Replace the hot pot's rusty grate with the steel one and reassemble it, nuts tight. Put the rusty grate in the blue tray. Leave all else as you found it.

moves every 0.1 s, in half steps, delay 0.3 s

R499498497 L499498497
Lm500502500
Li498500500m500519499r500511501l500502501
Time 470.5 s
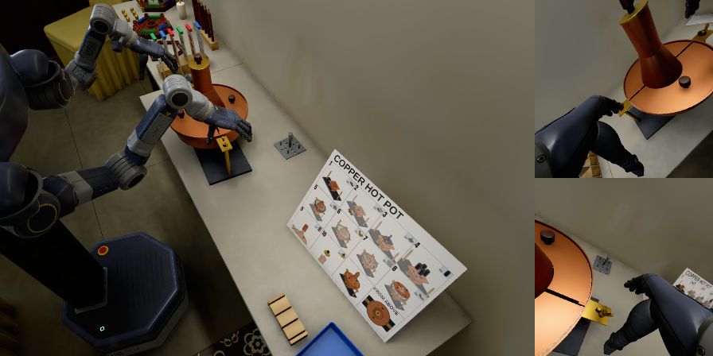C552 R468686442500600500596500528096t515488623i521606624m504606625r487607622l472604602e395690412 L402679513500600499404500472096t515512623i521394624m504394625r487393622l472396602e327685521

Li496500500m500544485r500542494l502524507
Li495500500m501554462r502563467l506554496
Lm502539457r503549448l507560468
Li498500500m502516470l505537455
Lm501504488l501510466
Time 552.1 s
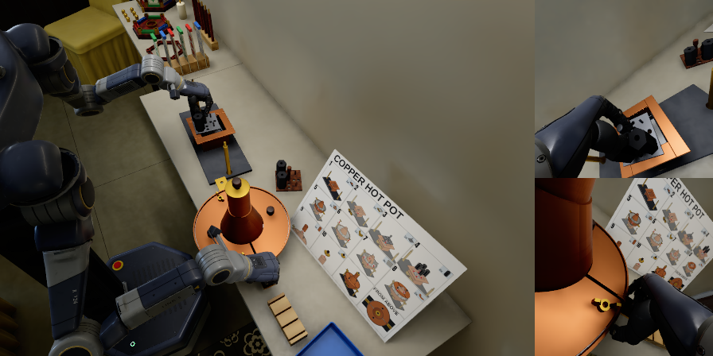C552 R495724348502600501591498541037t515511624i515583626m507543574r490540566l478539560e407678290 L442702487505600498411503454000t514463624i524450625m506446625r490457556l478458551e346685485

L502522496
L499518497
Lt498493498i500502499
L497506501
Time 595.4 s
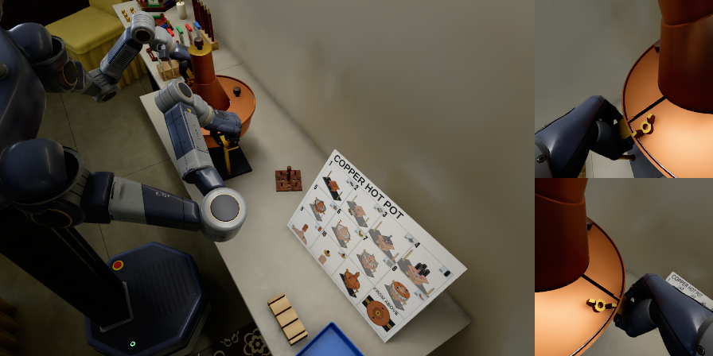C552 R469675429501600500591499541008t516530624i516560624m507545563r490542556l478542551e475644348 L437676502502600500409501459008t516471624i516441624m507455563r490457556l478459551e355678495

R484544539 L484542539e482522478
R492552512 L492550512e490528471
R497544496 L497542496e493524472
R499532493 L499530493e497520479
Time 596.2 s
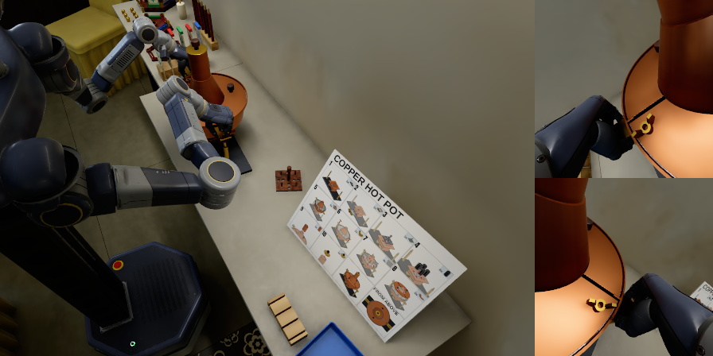C552 R462691451501600500591499541008t516530624i516560624m507545563r490542556l478542551e469649368 L430692524502600500409502459008t515471624i516441624m507455563r490457556l478459551e346684487

R499490493i502484495r500501500
hold
hold
hold
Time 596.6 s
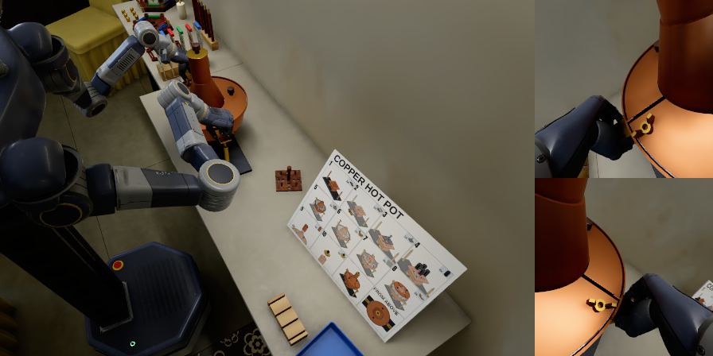C552 R462694451501600500591499541008t516530624i516560624m507545563r490542556l478542551e469650367 L429695524502600500409502459008t515471624i516441624m507455563r490457556l478459551e346685485

hold
hold
R496488494 L497486492
R497488492 L495486491
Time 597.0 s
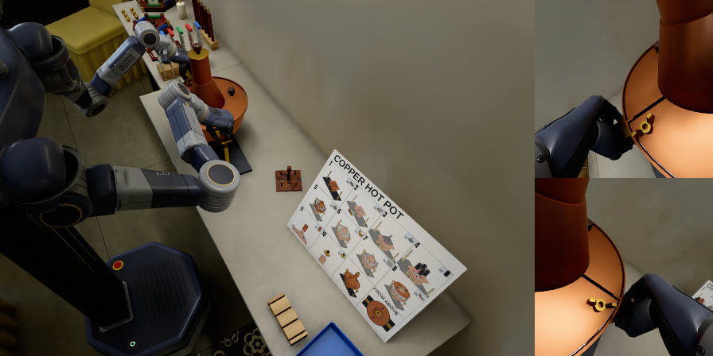C552 R462694451501600500591499541008t516530624i515562625m507545562r490543556l478542551e469650367 L430695524501600500409501459008t515471624i516441624m507455563r490457556l478459551e346685485

hold
L496488494
L498488495
hold
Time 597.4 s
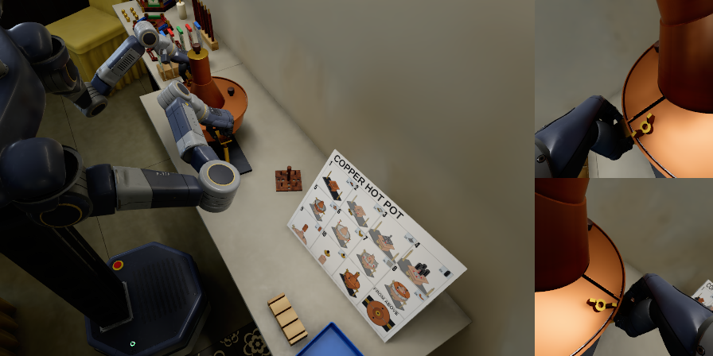C552 R462694450501600500591499541008t516530624i515562625m507545562r490543556l478542551e469650367 L429694523501600500409501459008t515471624i516441624m507455563r490457556l478459551e346685485

R496490494 L498490495
R496494494 L499492493
R497496492 L499496493
R498498495 L498498495
R497500496 L497498496
R497500496 L497496496t503482495
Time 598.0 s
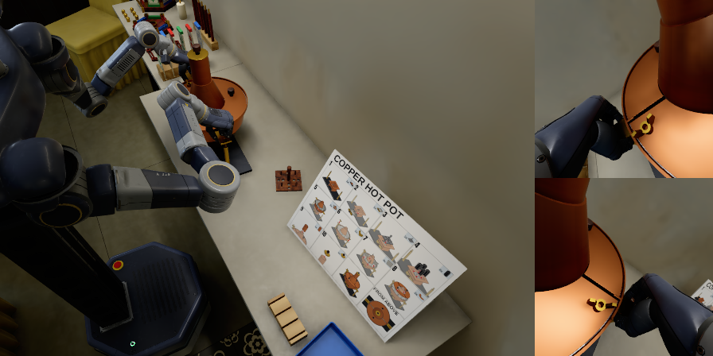C552 R462694450501600500591499541008t516530624i515562625m507545562r490543556l478542551e469651367 L430695523501600500409501459008t515471624i516441624m507455563r490457556l478459551e346685485

R497496496 L495496496
R498496495 L496496494
R496496494 L498496495
R495496496 L498496495
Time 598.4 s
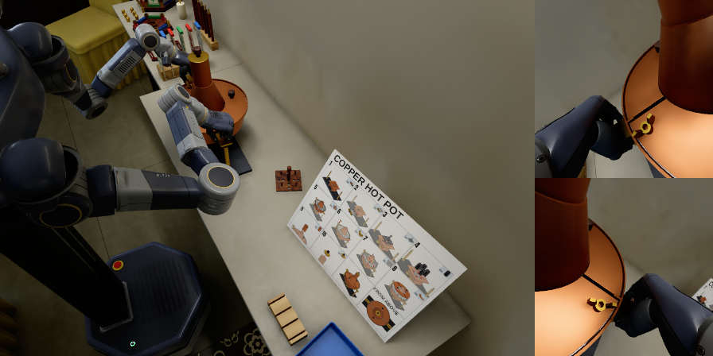C552 R462696450501600500591499541008t516530624i515562625m507545562r490543556l478542551e469652366 L430697523501600500409501459008t515471624i516441624m507455563r490457556l478459551e346686484

R497498496 L497496496
R497498496 L497498496
R497498496 L498498495e497500501
R498500495 L498498495e497500501
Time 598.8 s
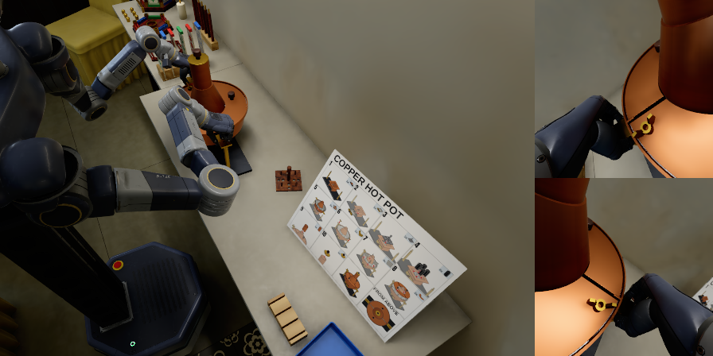C552 R462698450501600500591499541008t516530624i515562625m507545562r490543556l478542551e469653366 L430698523501600500409501459008t516472624i516441624m507455563r490457556l478459551e345687483

R498502495 L498498495e497500501
R497500496 L496500494e498502499
R497498496 L495500496e500502500
R497498496 L497498496e499500502
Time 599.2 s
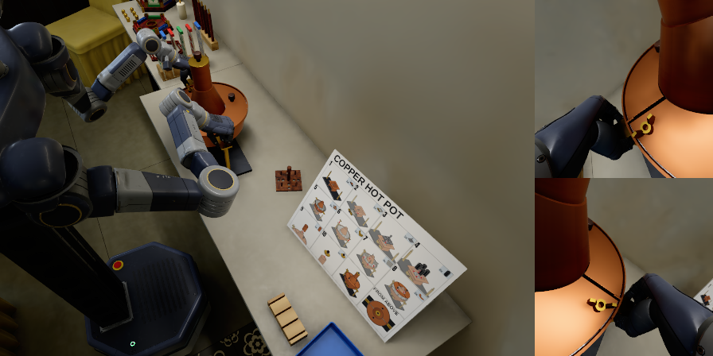C552 R462700450501600500591499541008t516530624i515562625m507545562r490543556l478542551e468654366 L430700523502600500409502459008t516472624i516441624m507455563r490457556l478459551e345688481

R497496496 Le501498503
hold
hold
R499502497t500510497i501491497 L498502495t500490497i501509497
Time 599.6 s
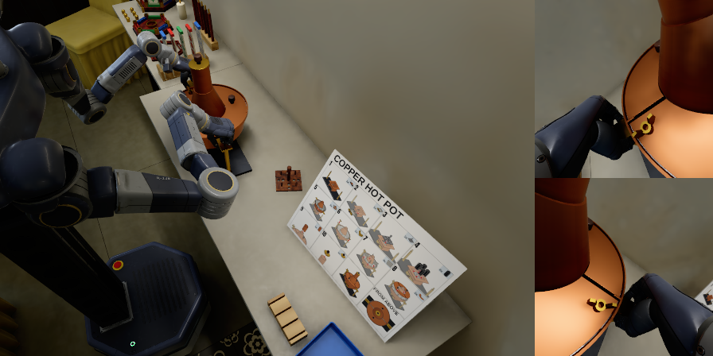C552 R462702450501600501591499541008t516530624i515561625m507545562r490543556l478542551e468655366 L430702523502600501409502459008t516471624i516441624m507455563r490457556l478459551e345688480

Rt500499500i500499500 Lt500499500i500500501
Rt501498500i500502500 Lt500502500i500498500
R497500496t501498500i500503500 L499500497t500503500i500498499
Rt500497500i500503500 Lt501504500i500498499
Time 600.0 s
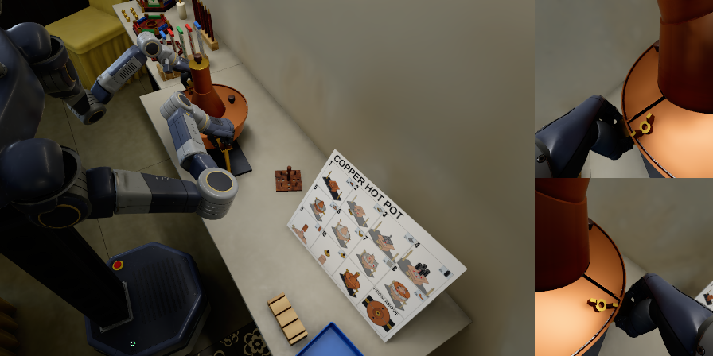C552 R462702450502600501591498541008t515530624i516561624m507545562r490543556l478542551e468655366 L430703523502600501409502459008t515471624i516441624m507455563r490457556l478459551e345689480

R497496496t500493500i500509500m500499503r500499502l500499501 L499494497t501508500i500490500m500500502r500501502l500501502
R499480497t499489500i499513500m500499507r500497503l501497503 L497478496t500511500i500485501m500500504r500503503l501503503
R498460499i500511500m499499508r500499505l501497505 L497460496m499500506r500502506l501502505
R489442504500496500500m499500506r500499503l500500505 L497444488500496500500i499493500m499500506r500501504
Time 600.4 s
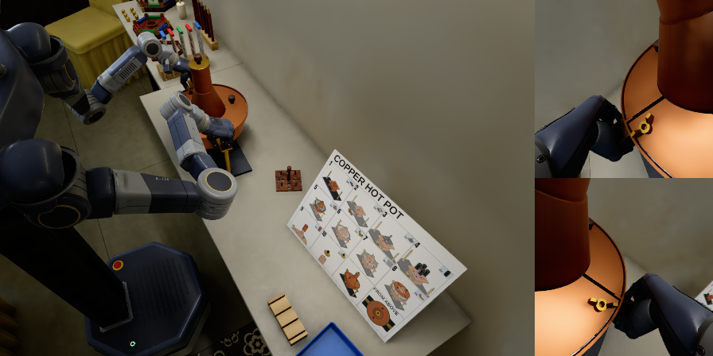C552 R462702450501600501591499541014t516526624i515565625m507545563r490543556l478542551e468655366 L430703523501600500409501459014t516475624i516437624m507455563r490457556l478459551e345688480

R477436511500492500500m499500505r500500502l500500504 L495436473500492500500i499498500m500500505l500500502
R460452523500484500500t500499501m500500503r500500502l501500504e499472530 L492448452499488502500m500501504r500500502l500500502e505490518
R449474531499480502500r500500502e494480535 L491470440499484502500m500501503r500500502e504500502
R456486527499482502500m500500501r500500502e490492531 L492484447499484502500r500500502
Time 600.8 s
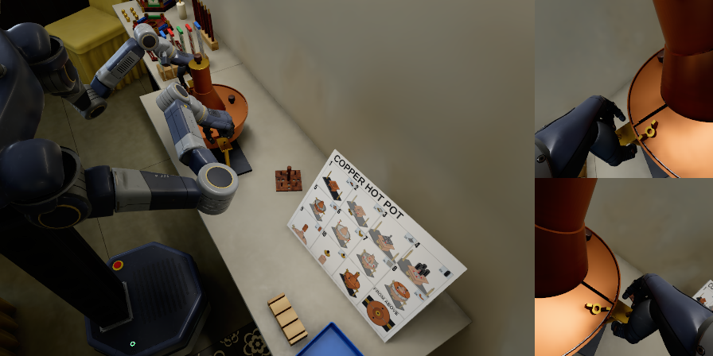C552 R460693451501600501590498543029t515517624i515578625m506543571r490541561l478540556e469652367 L429694521502600500410502457030t515485624i515422625m506455570r490460562l479461556e346686484

R471490519502488501500r500500502l500500501e493494519 L496492462499488502500r500500502l501500502
R485496508502494501500r500500502 L499496479r500500502
R496498500500498500500r500500502 Lr500500502
L497498496
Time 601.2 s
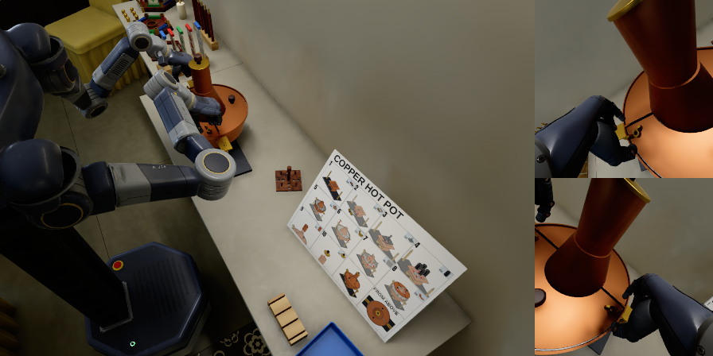C552 R451687457501600500584499554030t515516625i515578625m506543574r490541563l479539559e467648374 L428687510500600500415500448031t515485624i515422625m506456574r490460564l478461558e347686485

hold
L499498497
hold
hold
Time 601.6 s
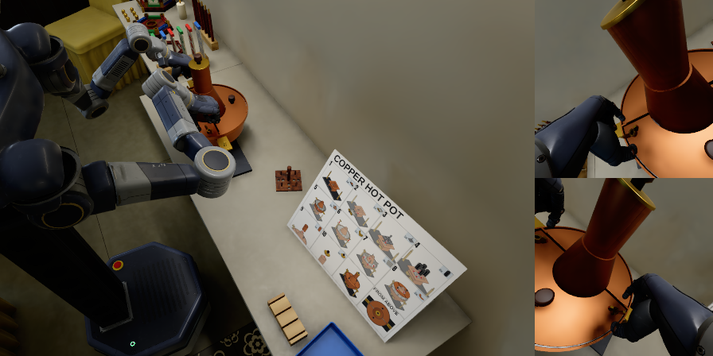C552 R450687458501600500583499556030t515516625i515578625m506543574r490541566l479539560e467647375 L427688509500600500415500447031t515485624i515422625m506456574r490460566l479461559e347686484

hold
R499500497
R501500498 L501498498
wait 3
R499506497t500505500i500496501 L499506497t499495500i500505500
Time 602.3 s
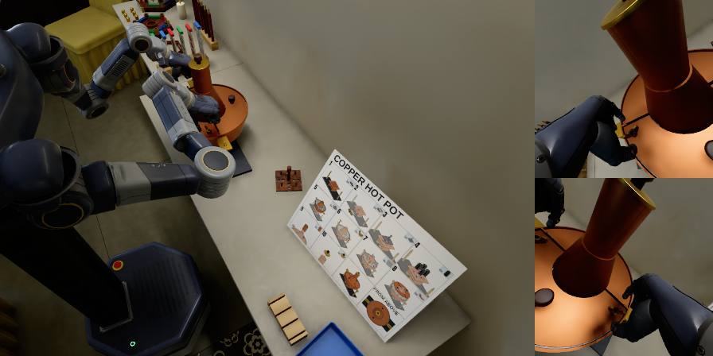C552 R450687458501600500583499556030t515516625i515578625m506543574r490541566l479539560e467648375 L428688509500600500415500447031t515485624i515422625m506456574r490460566l479461559e347686484

R499514497 L499512497
R499516497t500505500i500495500 L498514499i500505500
R499514497t500501499i500498499 L498516499t500497500i500504500
R499514497499500502500t500506499i500493499m500500499l500500499 L499516497t500497500
R499514497t500503500i500497500m500501500l500499500 L499512497
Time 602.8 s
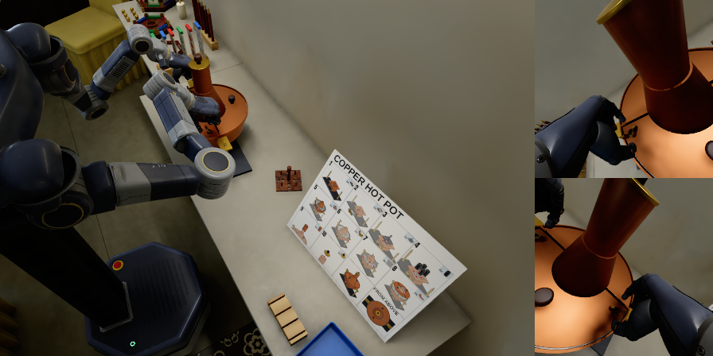C552 R450689458501600500583499556025t515519625i515575626m506543574r490541566l479539560e467648375 L428689509500600500415500447025t515482624i515426625m506456574r490460566l479461559e347687483

Rt500505499i500496499l500500499 L499506497500498500500t500501500
Rt501512497i501488497m500500497r500500498l500500498 Lt501496500i501506499r500500499
Rt500503500i500497500m500499500r500499500l501500500 Lt500498500i500501500r500499500
Rt500506499i500494499m500500499r500500498l501500499 Lt500495500i500504500r500500499
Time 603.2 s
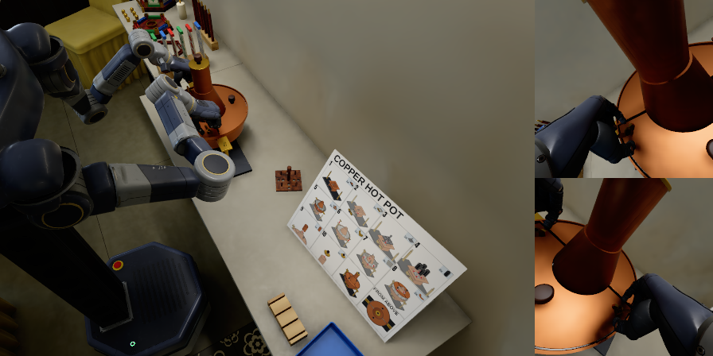C552 R450693458500600500583500556018t515524624i516570625m506543574r490541566l479539559e466650374 L428693509500600500415500447020t515479624i515429625m506456574r490460566l479461559e346689480

Rt499497502i499503502m500500502r500500501l500500501 Lt500499501i499501501r500500501
Rt499500501i499500501 Lt500497500i500504500
Rt500501501i500500501 Lt500496500i500505500
Rt500504500i500496500 Lt500495500i500506500
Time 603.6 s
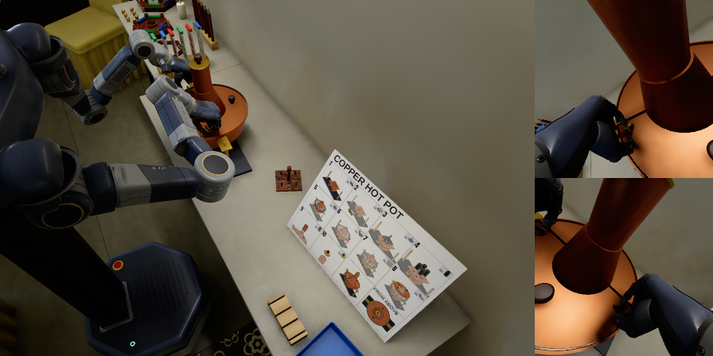C552 R450693458500600500583500556008t515531623i516564624m506543573r490540565l479539559e466650374 L428693509500600500416500446017t515476624i515432625m506456574r490459566l479461559e346689480

Rt500504500i500496500 Li500505500
Rt500504500i500496500 Lt500496500i501505500
Rt500501500i500495500 Lt500496500i501506500
R499500497t500503499i500497499 Lt500496500i501505500
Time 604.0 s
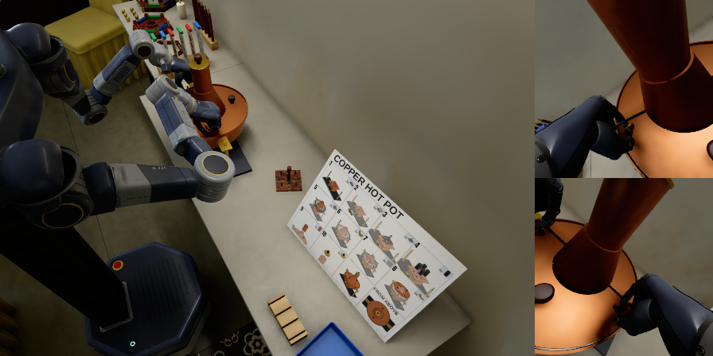C552 R450693458500600500583500556006t515532624i516563625m506543574r490540565l478539559e466650374 L428693509500600500416500446010t515472624i515437626m506456574r490460566l479461559e346689480

Rt501507498i501493498m500500498r500500498l501500498 Lt500498499i500503499r500500499
Rt502512496i502491496m500500497r500500497 Lt501493498i501507497m500500499r500500498l500499499
Rm500500497l501501497 Lt501489496i502510495m500500497r500500497l500500497
Rt501512497i501490497m500500497r500500497 Lt501488496r500500497
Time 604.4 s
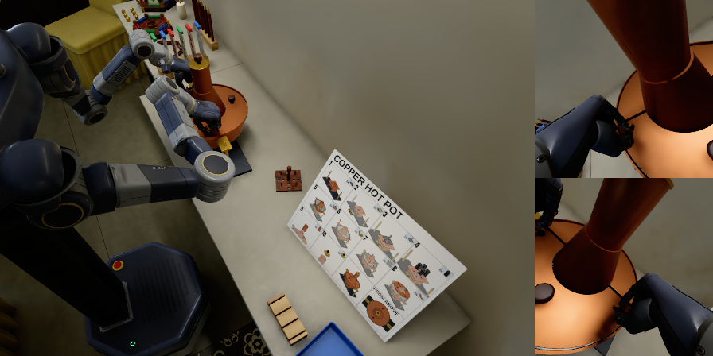C552 R450693458500600500583500556004t515533624i515560626m506543574r490540566l478539559e466650374 L428693509500600500416500446005t515469625i516442626m506456574r490460566l479461559e346689480

Rt501511497m500500497l500500498 Li501510497m500500497r500500497l501500497
R499494497t501510497m500500497r499500497l500500498 L499494497t500489497i501511497m500500497r500500497
R499490497m500500497l500500498 L499490497m500500497r500500497l501499498
R499484497m500500497r500500497l500501498 L499484497m500500497r500500497l500500498
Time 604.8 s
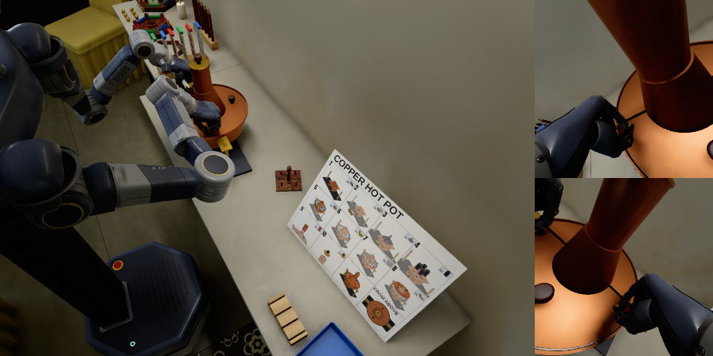C552 R450693458500600500583500556002t515535624i516560625m506544571r491540562l479540556e466651374 L428693509500600500416500446003t516468624i517443625m506456571r490460563l479461557e346689480

R500478496 L498478499
R504478491500502500500m500500497r500501498l500501498 L498478508501502498500m500500497r500499497l500500498
R513482482500504500500 L498482519500506500500
R528490469500510500500e512496475 L496488536500510500500m500500497l500499498
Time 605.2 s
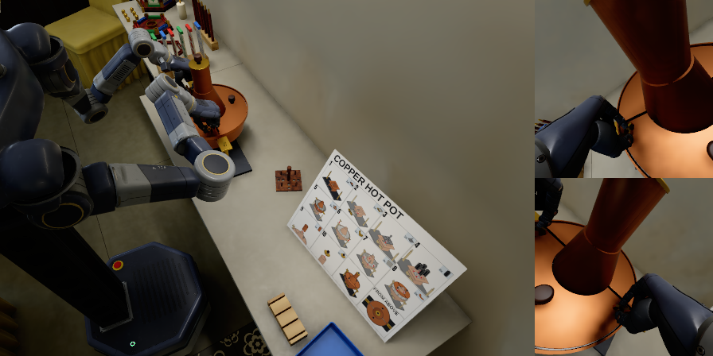C552 R450691458500600500583500556002t515535624i516560625m506544567r490540559l479540554e466650375 L428691509500600500416500446003t515467624i516442625m506456568r490460560l479460554e347688481

R540496459500516500500m500501498r500501499l500501499e515498465 L497494552500512500500
R544498455500516500500e515500460 L496498558500512500500m500499498r499499499l500499499
R541500457500516500500e512504461 L495498553501512498500
R529500467500512500500r499501499e509500473 L497498539501510498500
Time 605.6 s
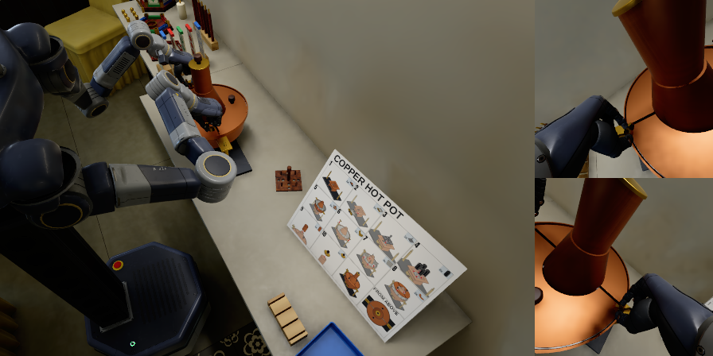C552 R454688455500600500585500552002t515535624i516560625m506544564r490541557l478541552e468649372 L428688514500600500414500450003t515468624i516443625m506456565r490459557l479460552e347685486

R519498478500508500500e504502482 L497498525502508501500r500498499l500499500
R509498486e502502492 L497498512502504501500
R503498493 L499498502
R499498497
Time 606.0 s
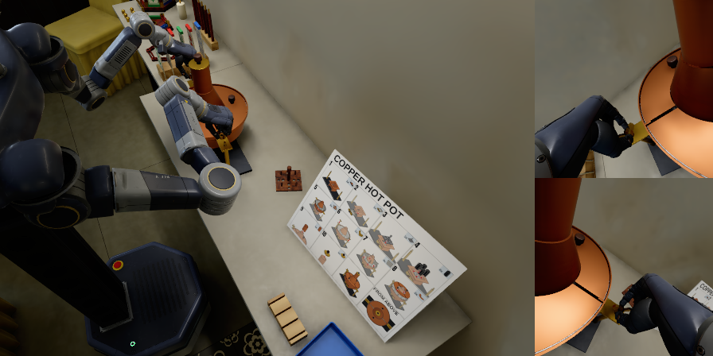C552 R462688446499600500591501542002t515535624i516560625m506545562r490542556l478542551e471649364 L427688526500600499409500458003t515467624i516443625m506455563r490458556l478459551e346681490

L499498497
hold
hold
R499502497501500498500 L499502497
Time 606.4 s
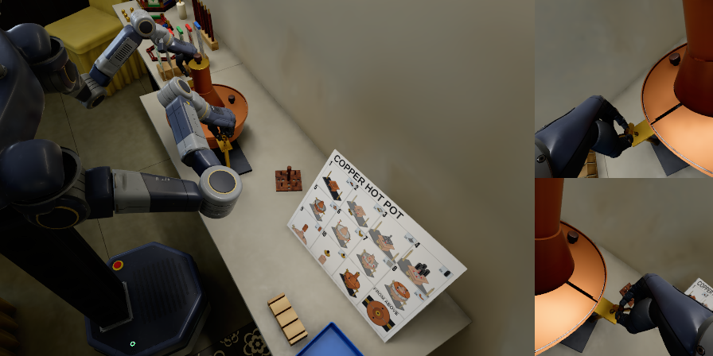C552 R464688445499600500591501541002t515535624i516560625m506545562r489543556l478542551e471649363 L427688528500600500409500459003t515467624i516443625m506455563r490457556l478458551e346681491

R501508498 L501506498
R501510498501500498500 L501510498
R499510497 L502510496
R497508496 L499508497
R499508497 L499506497
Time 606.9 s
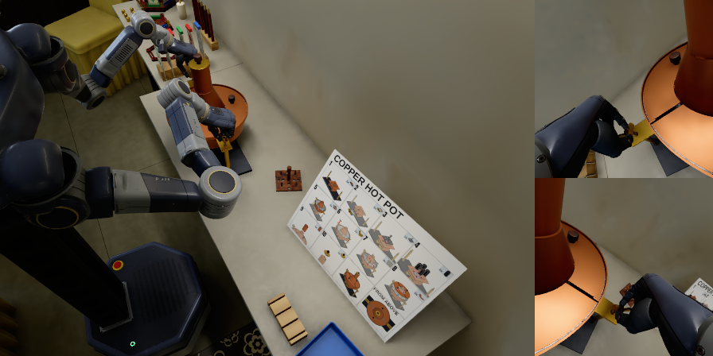C552 R464689445500600500591500541002t515535624i516560625m506545562r489543556l478542551e471650363 L427689528500600500409500459003t515467624i516443625m506455563r490457556l478458551e346681491

R499506497 L499506497
R499506497 L499506497
R499506497 L499504497
R499504497 L499502497
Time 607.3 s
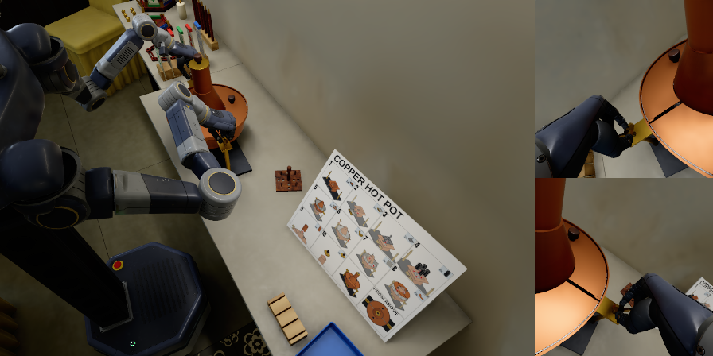C552 R464691445501600500591499541002t515535624i516560625m506545562r489543556l478542551e471651362 L427691528500600500409500459003t515467624i516443625m506455563r490457556l478458551e346682489

R499502497
L497500496
hold
L499498497
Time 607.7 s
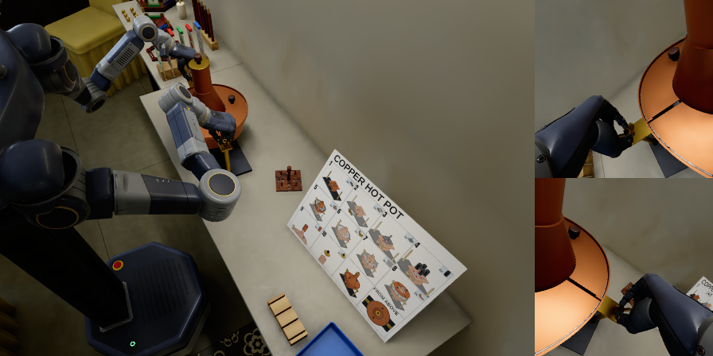C552 R464692445501600500591499541002t515535624i516560625m506545562r489543556l478542551e470651362 L427692528500600500409500459003t515467624i516442625m506455563r490457556l478458551e346683489

hold
hold
Rt502508498i502492498 Lt501492498i502509497
Rt500503499i500497499 Lt500497499i500503499
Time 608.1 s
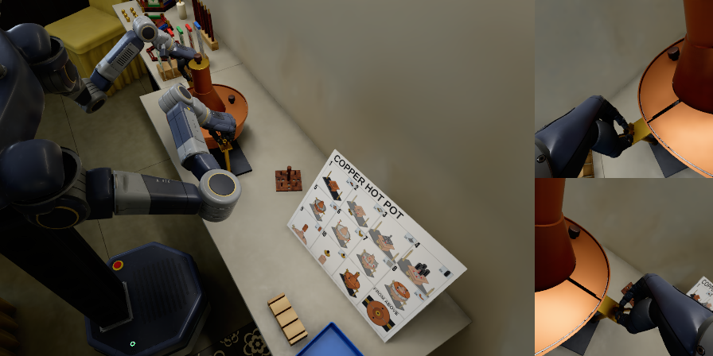C552 R464693445501600500591499541002t515535624i516560625m506545562r489543556l478542551e470652362 L427693528500600500409500459003t515467624i516442626m506455563r490457556l478458551e346683488

Rt500499500i500501500 Lt500501500i500499500
Rt500498500i499502500 Lt500502500i499498500
Rt500497500i500503500 Lt500503500i500497500
Rt500496500i500504500 Lt500504500i499496500
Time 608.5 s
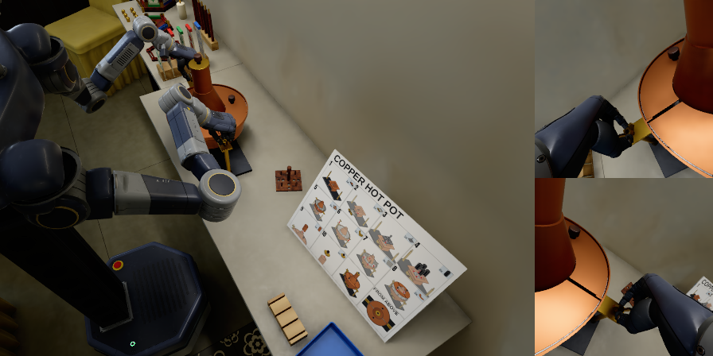C552 R464692445501600500591499541004t515534624i516561626m506545562r489543556l478542551e470652362 L427693528500600500409500459004t515468624i516442626m506455563r490457556l478458551e346683488

Rt500488500i500511500m500499505r500500503l501498503 Lt500512500i499487500m500502503r500502503l501502502
Rt500488500i499511500m500499504r500499504l500499503 Li500486499m500501504r500504505l500501503
Rt500491500m500499509r500498507l501498505 Lt500507500m500501507r500501505l501502506
Ri500503500m500500506r500500504l500499503 Li500496500m500501507r500500503
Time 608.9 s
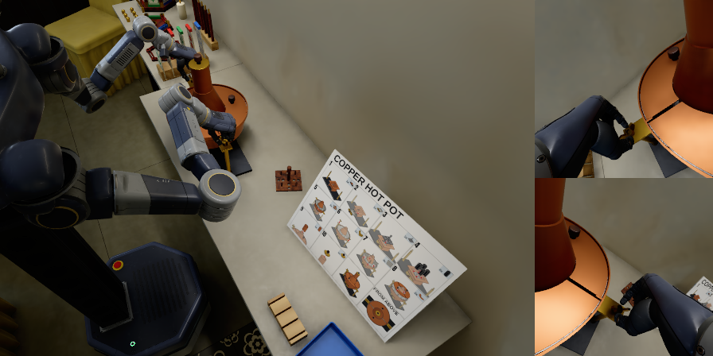C552 R464692445501600500591499541010t515530624i515565626m506545563r489543556l478542551e470652362 L427692528500600500409500459011t515472624i515437626m506455563r490457556l478458551e346683488

Rm500500506r500501503 Lm500500506r500500502l500500502
Rr500500502l500500502 Lr500500502l500500502
Rr500500502 L497498496m500499502r500500502
R494498495l501500502 L492498494r500500502
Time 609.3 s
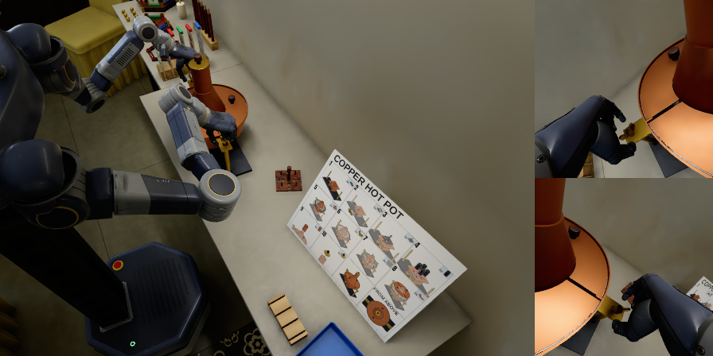C552 R464692445501600500591499541025t515519624i515575626m506543572r490541562l478540556e470652362 L427692528500600500409500459025t515481624i515425625m506457571r490459562l479461557e346683488

R488500492r500499501 L487498489r500500502l500500501
R484500492l501500501 L486498489r500500502
R485500490r500499501 L486498487
R492500485 L491498482l501500501
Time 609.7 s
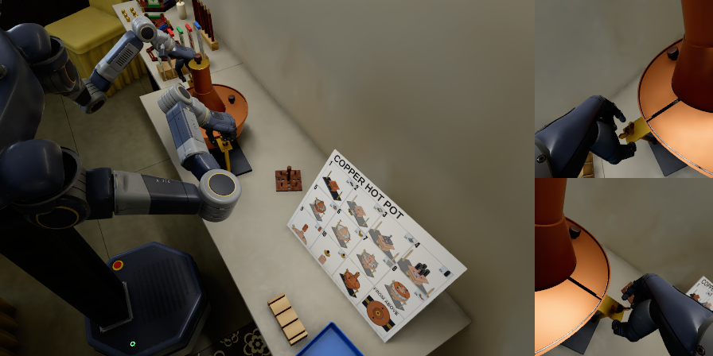C552 R463692445501600500591499541025t515519624i515575626m506543574r490542565l478539558e470652362 L426692527500600500409500459026t515482624i515425625m506456574r490459564l478461558e345683488

R499498479 L494500480e495502493
R494498471 L492500471e491506487
R482500464 L481498466r500501500e490512480
R466502475 L466498475e485514475
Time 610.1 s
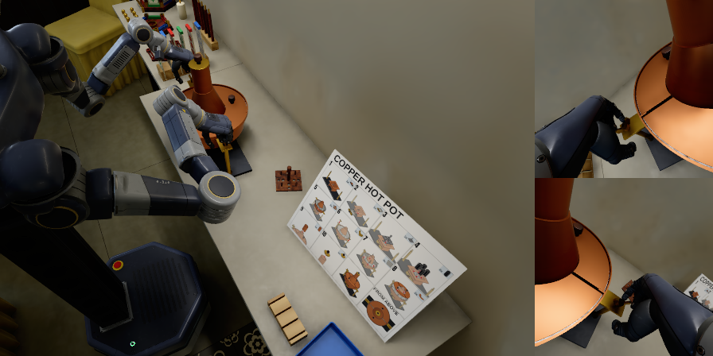C552 R461692443501600500591499541025t515519624i515575626m506543574r490540566l479539559e470653361 L424692524500600500409500459026t515482624i515425626m506456574r490459566l479461560e344685486

R457500493i500496499 L457498493i501505499
R457498515i500495499e493496539 L461498517i501506499
R468498534i500494499 L472500535i500506499
R491498542i501495500 L492500545i500505500
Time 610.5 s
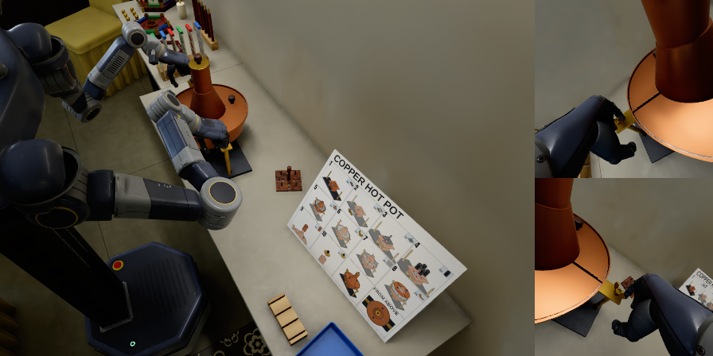C552 R457693438501600500591499541027t515519624i515579626m506543574r490540566l479539559e470654358 L420693520500600500409500459028t515482624i515421626m506456574r490460566l479461560e341687481

R512500544 L515500543
R530500530 L534500527
R541500511i501502500 L542500509i499497500
R544500488i500504500 L542500487i498495501
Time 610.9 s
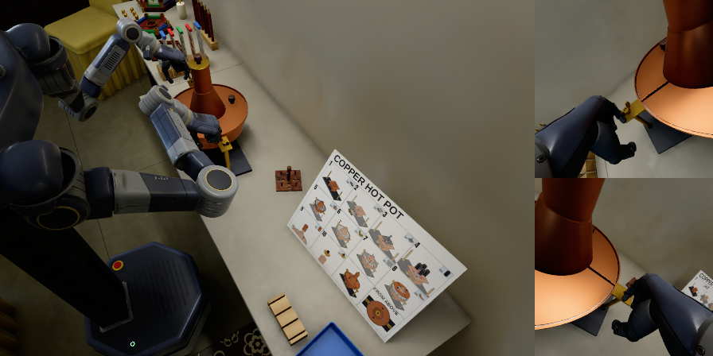C552 R452692444501600500591499541024t515519624i515572625m506543574r490540566l479539559e468653366 L416692527500600500409500459023t515482624i516429625m506456574r490460566l479461560e339686482

R536500471i500505500e512498461 L534500467i498493501
R516500457i499506501e511498459 L515498454i499493501
R497500452i499506501 L495498451i500495500
R476500457 L473498458i501498500e484514474
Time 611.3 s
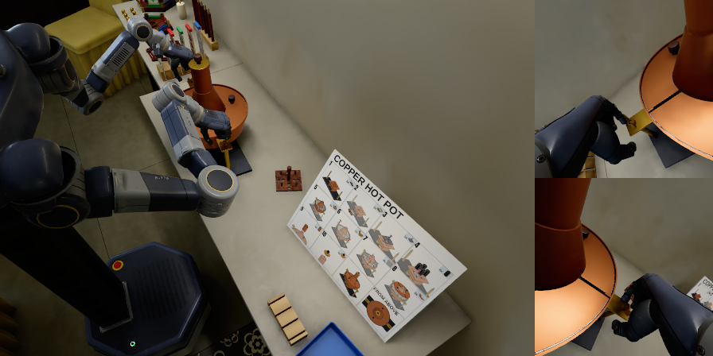C552 R460693446501600500591499541023t515519624i516571625m506543574r490540566l479539559e469653365 L423693528500600500409500459023t515481624i515429625m507456574r490460566l479461560e343684487

R460500472i498500500 L459498474
R455498496i499497500 L455498496i502505500
R456500517i499495500 L460500518i501507499
R470500534i501493499 L474500536i501508499
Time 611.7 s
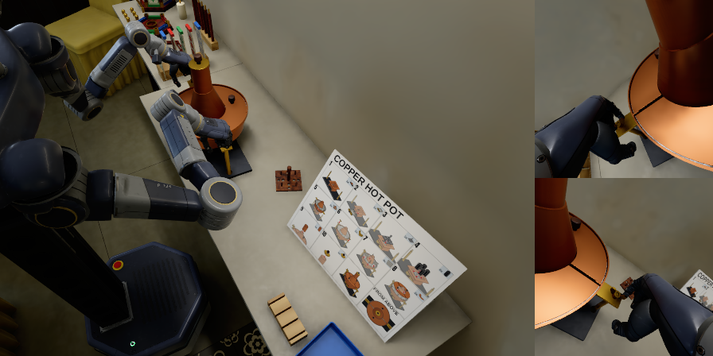C552 R459693438501600501591499541028t515519624i515580626m506543574r490540566l479539559e471653358 L422693520500600500409500459029t515481624i514418626m506456574r490460566l479461560e342686482

R488500543i501493499e492490540 L492500545i500507499
R510498543i502494499 L513498542
R531500533 L532500531
R541500511i501500501 L542500509i499498501
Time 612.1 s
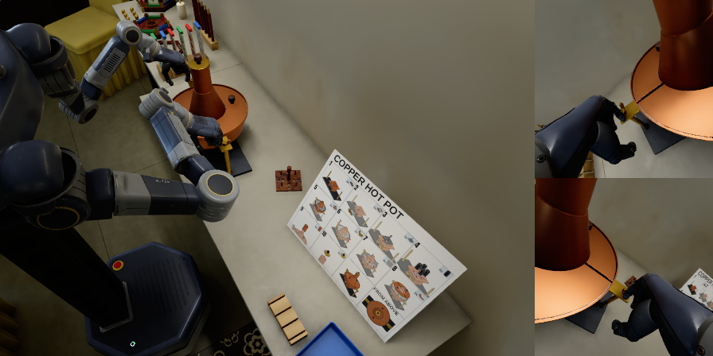C552 R452693442501600500591499541026t515519624i514576625m506543574r490540566l479539559e469654364 L415693524500600500409500460025t515482624i516426625m506456574r490460566l479461560e339687480

R545500489i500503501 L544500488i498496501
R535500468i500504501 L532500466i499494501
R517500455i499505501e511500459 L515498454i499495501e502508492
R496500454i499505501 L494498453i500495500
